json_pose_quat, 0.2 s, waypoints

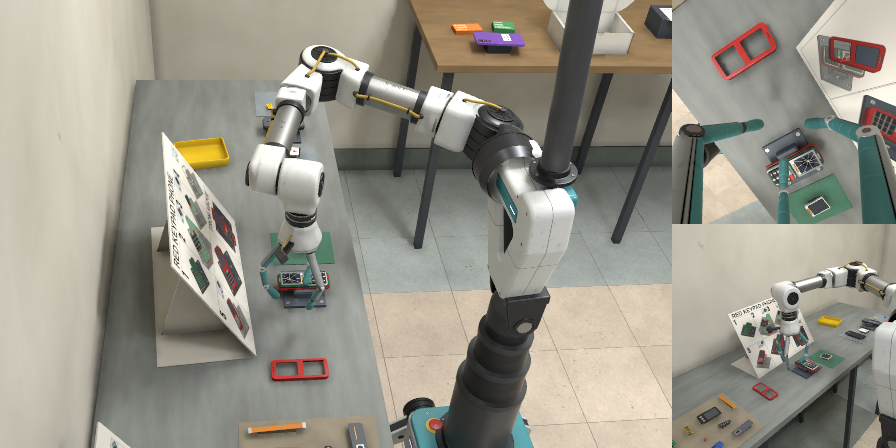R 466 -41 63, -1 0 -100, 46 -89 0, 68, tips 0 -41 195, 36 21 196, -34 20 194. Camera 666 1150 1266, -17 -75 -64, -98 16 7
{"arm": {"position": [0.466, -0.041, 0.063], "rotation": [0.001, -0.971, -0.238, 0.005], "gripper": 0.068, "thumb": [0.000, -0.041, 0.195], "index": [0.036, 0.021, 0.196], "middle": [-0.034, 0.020, 0.194]}}

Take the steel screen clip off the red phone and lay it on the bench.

{"arm": {"position": [0.468, -0.082, 0.060], "rotation": [0.002, -0.971, -0.238, 0.005], "gripper": 0.051, "thumb": [0.000, -0.032, 0.174], "index": [0.028, 0.016, 0.178], "middle": [-0.028, 0.016, 0.177]}}
